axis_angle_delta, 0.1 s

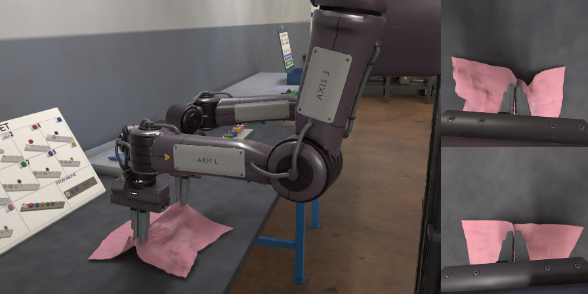R 489 -74 857, 8 0 -100, -100 1 -8, 3. L 492 128 858, 8 0 -100, 100 0 8, 3. Base. Camera 51 834 1280, 33 -90 -28, -94 -33 -3

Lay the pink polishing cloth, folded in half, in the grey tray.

right position: 0.4 -0.1 3.6; rotation: -0.01 -1.00 -0.01 6.2; gripper: 0.0
left position: 0.3 0.1 3.6; rotation: -0.01 -1.00 0.00 6.2; gripper: 0.1
base: 0.0 0.0 0.0
